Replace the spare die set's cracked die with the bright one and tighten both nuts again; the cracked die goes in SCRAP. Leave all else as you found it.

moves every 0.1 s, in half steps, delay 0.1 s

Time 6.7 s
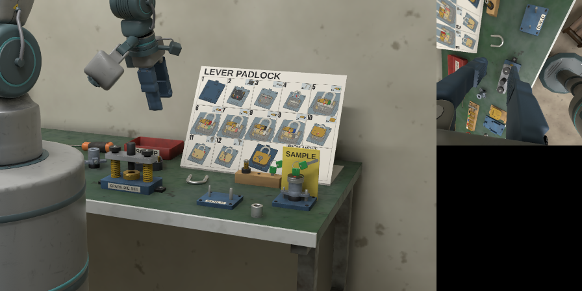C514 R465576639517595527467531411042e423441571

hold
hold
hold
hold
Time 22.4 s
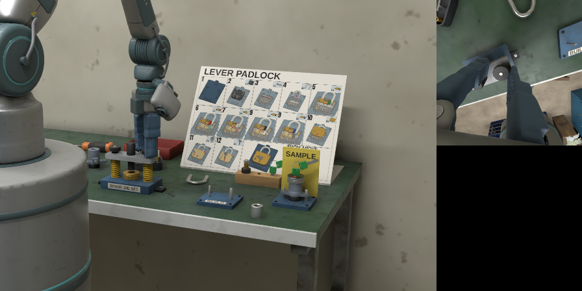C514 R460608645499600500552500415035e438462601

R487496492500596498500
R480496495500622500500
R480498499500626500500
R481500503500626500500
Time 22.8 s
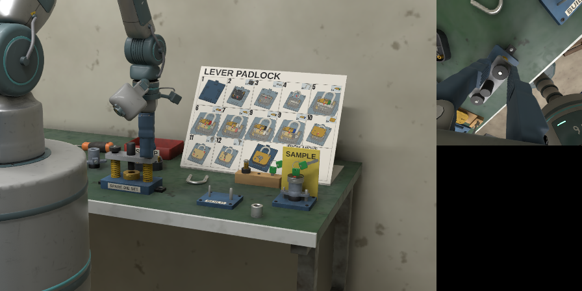C514 R457608644500600500480500402035e436461601

R483498508500626500500
R486498510502626500500
R488498513502626500500
R492498515502626502500
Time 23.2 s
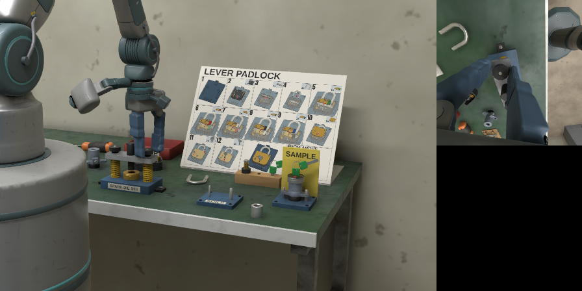C514 R454608646501600500411501454035e434461602

R496496516502618502489
R501498510500576500500
R504498501500522500500
R501498490502454500500
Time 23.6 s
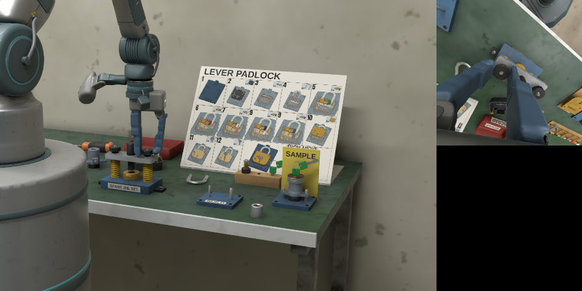C514 R455608648500600499400500508028e434462604

R502496484502404500500
R504496482500378500495
R508496483498372500500
R512496486498374498500
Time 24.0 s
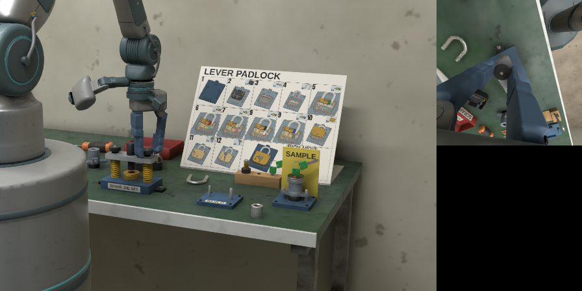C514 R455608646499600501423500437028e435461602

R514496488500376498500
R515496492500374498500
R517496494500374498500
R516496498501374496500
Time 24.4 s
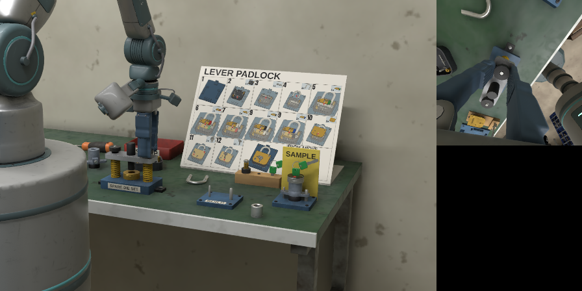C514 R458608644499600500500500400028e437461601

R516498500501384496510
R512498500501424496507
R507498495500478498500
R497498492500546498500
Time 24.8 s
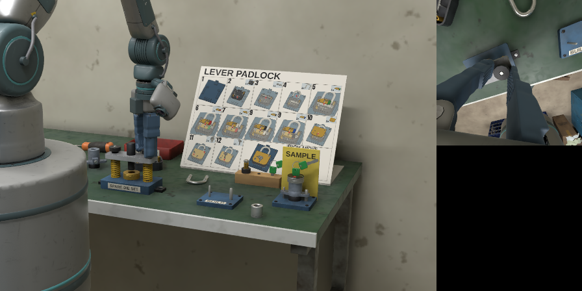C514 R460608644499600500552500415038e438461601

R487496492500596498500
R480496497500622498500
R480498499500626500500
R481498503500626502500
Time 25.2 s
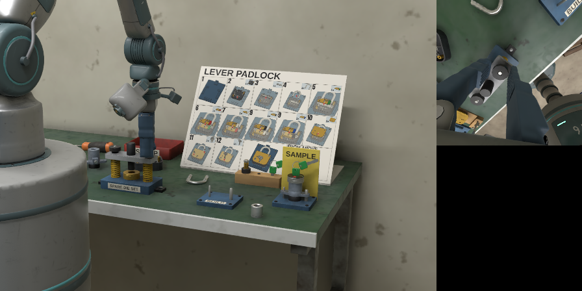C514 R457608644501600500480500402035e436461601

R483498508502626502500
R486498512502626500500
R488498513500626500500
R492498515500626502500
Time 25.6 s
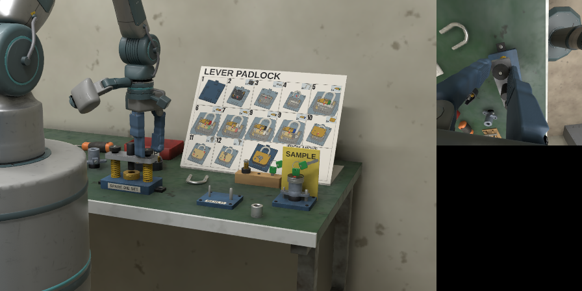C514 R454608646500600500411500454035e434461602

R496498514502618500489
R501498508502576500500
R504496503502530500500
hold
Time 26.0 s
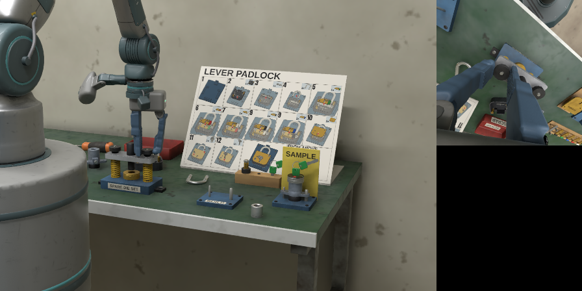C514 R455608648500600500400500509028e434462603

hold
R500496498500500500495
hold
hold
hold
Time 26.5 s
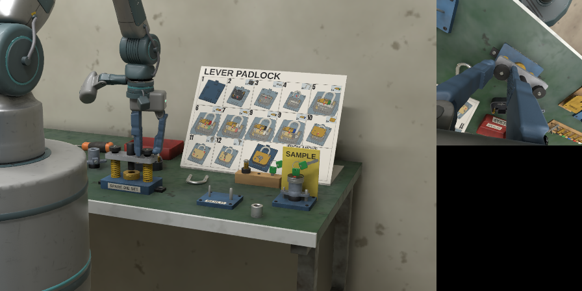C514 R455608648500600500400500509028e434462603

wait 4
R501494492500450500500
R502494486500400500500
R506494483500376500500
R508494483500376498500
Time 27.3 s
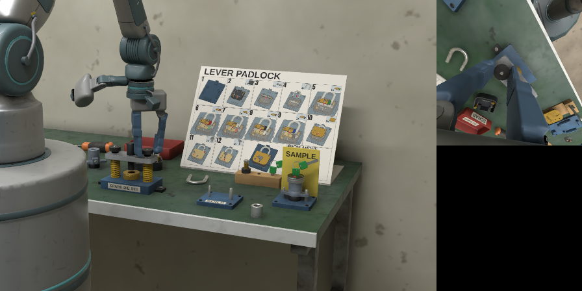C514 R455608646499600501410500455028e435461602

R512496486500374498500
R516496488498374498500
R517496492499376496500
R519496495501376496500
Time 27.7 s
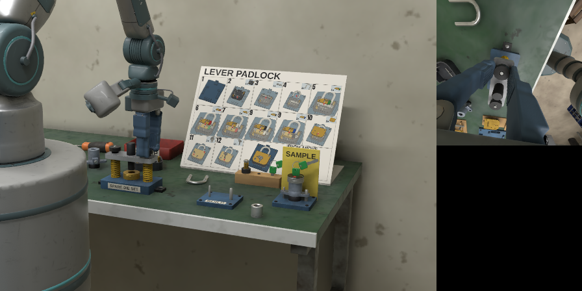C514 R457608644499600500478500402028e436461601

R518496498500374498500
R518496500500382498510
R514496500501424496507
R509496495501478496500
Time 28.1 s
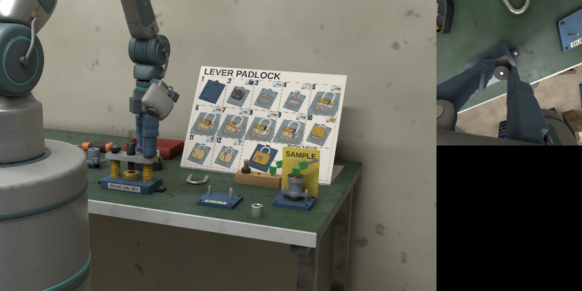C514 R461608645499600500553500415038e438461601

R495496491500546498500
R485498492500596500500
R480498495500622500500
R480498499500626500500
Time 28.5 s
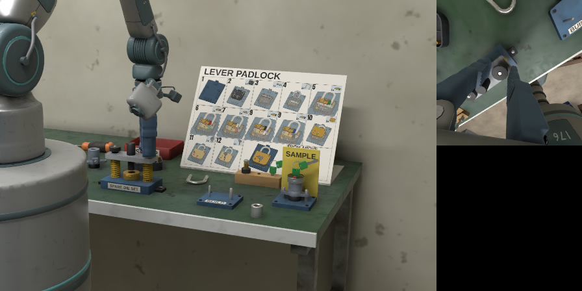C514 R458608644500600500491500400035e437461601

R481498503500626500500
R483498508500626500500
R486498510500626500500
R488496513502626500500
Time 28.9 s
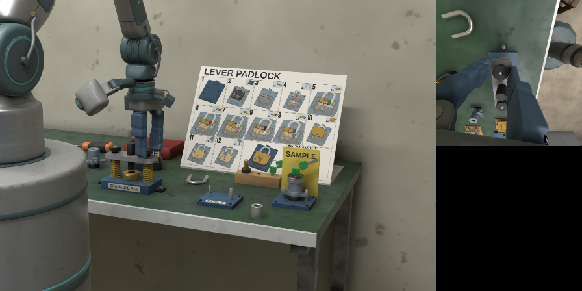C514 R455608646501600500417500445035e434461602

R492496515502626500500
R496498516502618502489
R501498510500576502500
R504498501500522500500
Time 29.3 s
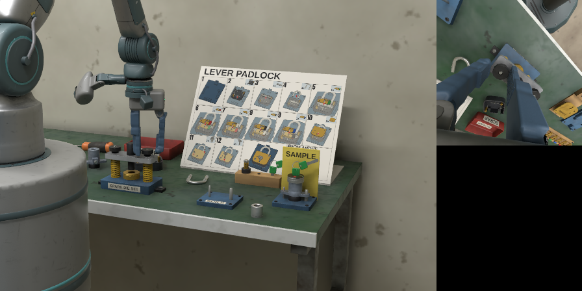C514 R454608648500600500400500507035e434461603

R503498490502456500500
R502498484502406500500
R506498483500378500500
R508498483498372498495
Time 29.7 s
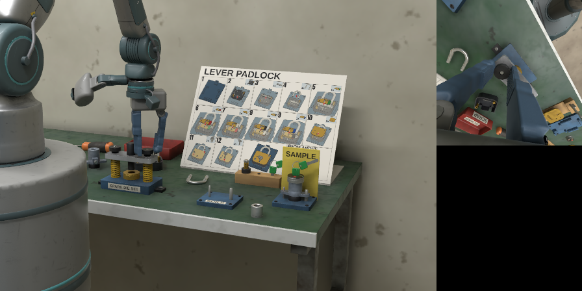C514 R455607647499600501410500457028e435461602

R512498484500372498500
R516498488500372498500
R517498490500374498500
R519498495499374496500
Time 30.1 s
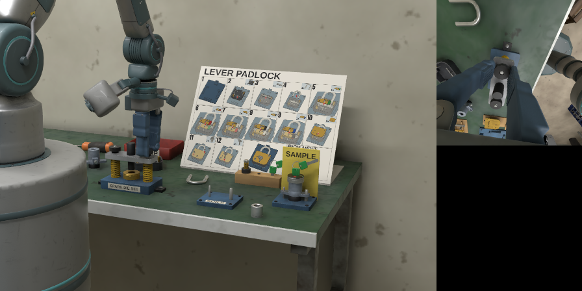C514 R457607645498600501478500403028e436461601

R520498499501374496500
R518498500501382496510
R514498500501422496507
R508498497501476496500
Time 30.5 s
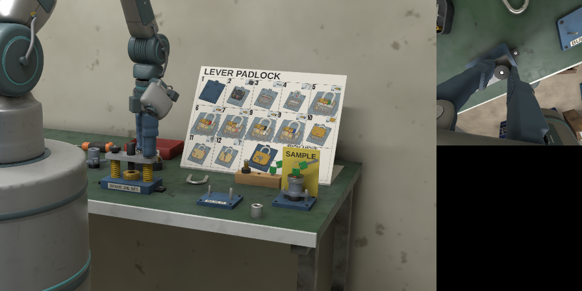C514 R460607645499600500551500414030e437461601

R499498492502544498500
R487498490500596500500
R480496495500620500500
R480498501500626500500
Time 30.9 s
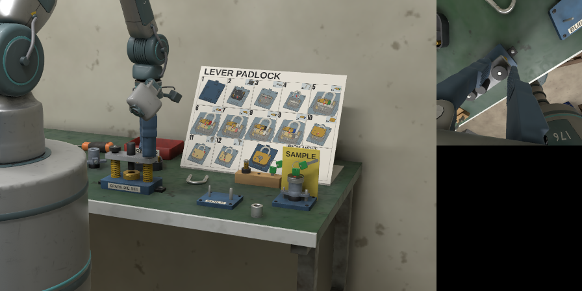C514 R458607644500600500502500400035e437461601

R481498503500626500500
R485498506500626500500
R486496510500626500500
R488498514502626500500
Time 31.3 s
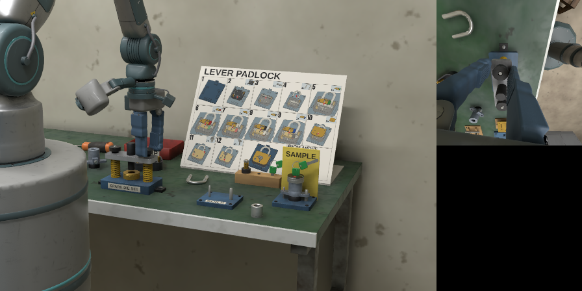C514 R455607645501600500423500436035e434460602

R492498515502626500500
R496498514502618502489
R501498508502576502500
R504498503500530500500
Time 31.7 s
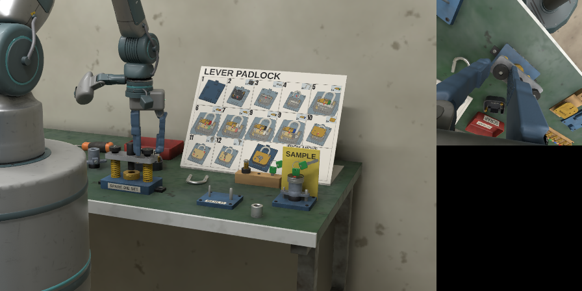C514 R454607648500600500400500507029e434461603

R502498498500504500500
hold
R500498498502500500495
hold
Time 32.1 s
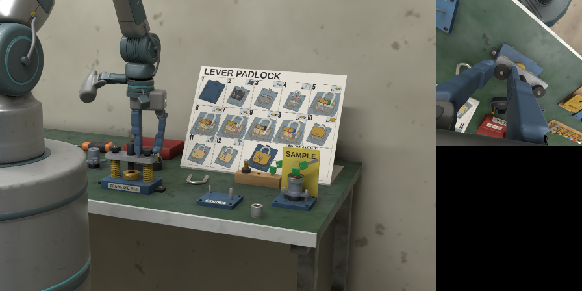C514 R455607648500600500400500509028e434461603

hold
hold
R501498490500450500500
R502498484500400500500
R504498482500374498500
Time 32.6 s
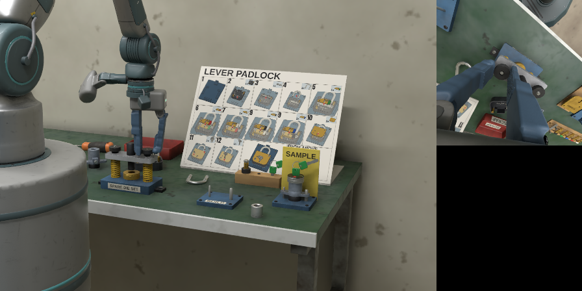C514 R455607648499600501401500487028e434461602

R508498483498374498500
R512498486498374498500
R514498488498376498500
R517498490500376498500
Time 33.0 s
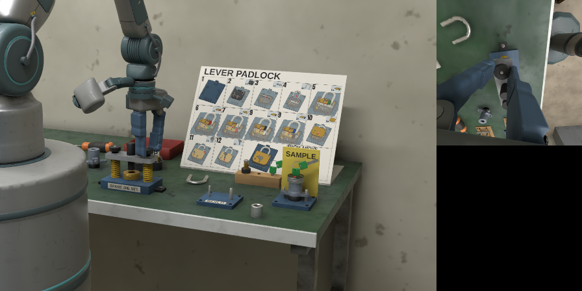C514 R456607645499600501447500415028e436461601

R519498495500374498500
R518498498501374496500
R518498500501382496510
R514498500501424496507
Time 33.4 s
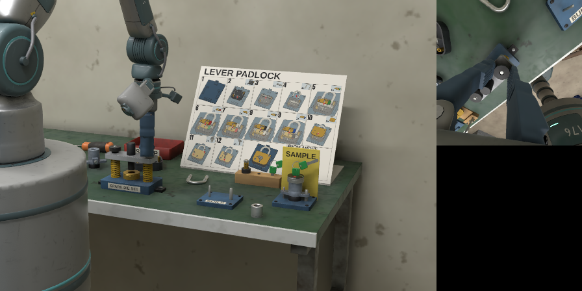C514 R459607644499600500533500405028e437461601

R506498497500478498500
R495498493500546498500
R485496492500596498500
R480496495500622498500
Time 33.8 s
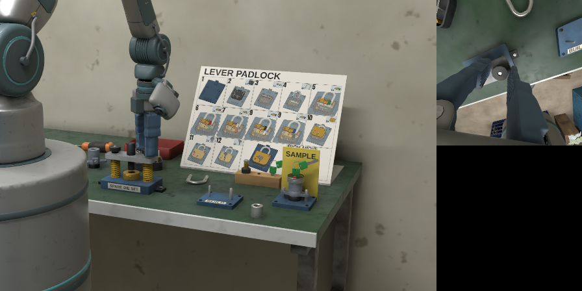C514 R460607644500600500534500406035e437461601

R480498499500626500500
R483498504502626500500
R485498508502626500500
R484498510500626502500
